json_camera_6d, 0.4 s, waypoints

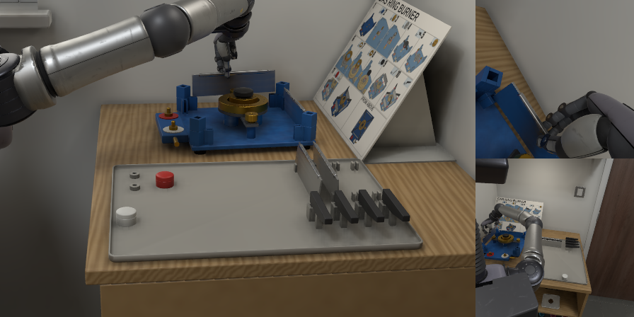R -25 -190 1744, 9 92 39, -28 -35 89, 2, tips 13 30 105, 20 46 106, 6 45 106, -8 37 47. Base. Camera 549, 2 -93 -36
{"arm": {"position": [-0.025, -0.190, 1.744], "rotation": [-0.957, 0.185, -0.225, -0.279, -0.352, 0.893], "gripper": 0.002, "thumb": [0.013, 0.030, 0.105], "index": [0.020, 0.046, 0.106], "middle": [0.006, 0.045, 0.106], "ring": [-0.008, 0.037, 0.047]}, "base": [0.000, 0.000, 0.000]}

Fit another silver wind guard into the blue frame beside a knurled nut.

{"arm": {"position": [-0.026, -0.182, 1.747], "rotation": [-0.956, 0.186, -0.225, -0.279, -0.352, 0.893], "gripper": 0.000, "thumb": [0.014, 0.043, 0.100], "index": [0.019, 0.042, 0.104], "middle": [0.005, 0.036, 0.101], "ring": [-0.008, 0.037, 0.047]}, "base": [0.000, 0.000, 0.000]}
